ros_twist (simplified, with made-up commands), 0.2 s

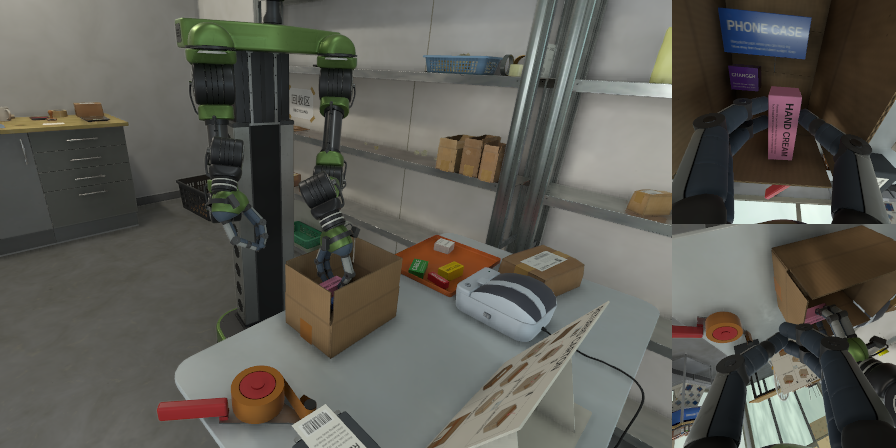R 509 -274 257, 45 38 -81, -20 92 33, 0, tips 0 -4 144, 12 3 146, -12 6 146. L 616 -113 163, 0 0 -100, 98 19 0, 28, tips 0 23 145, 12 -23 146, -12 -23 146. Base. Camera 1298 -577 666, -76 52 -39, 55 84 4

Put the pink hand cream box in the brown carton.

right_twist: {linear: {x: 0.000, y: 0.000, z: 0.000}, angular: {x: 0.00, y: 0.00, z: 0.00}}
right_gripper: {position: 0.000}
right_thumb: {thumb_x: 0.000, thumb_y: 0.000, thumb_z: 0.000}
right_index: {index_x: 0.000, index_y: 0.000, index_z: 0.000}
right_middle: {middle_x: 0.000, middle_y: 0.000, middle_z: 0.000}
left_twist: {linear: {x: -0.001, y: 0.001, z: -0.198}, angular: {x: 0.00, y: 0.00, z: 0.00}}
left_gripper: {position: 0.014}
left_thumb: {thumb_x: 0.000, thumb_y: 0.000, thumb_z: 0.000}
left_index: {index_x: 0.000, index_y: 0.000, index_z: 0.000}
left_middle: {middle_x: 0.000, middle_y: 0.000, middle_z: 0.000}
cmd_vel: {linear: {x: 0.000, y: 0.000}, angular: {z: 0.00}}
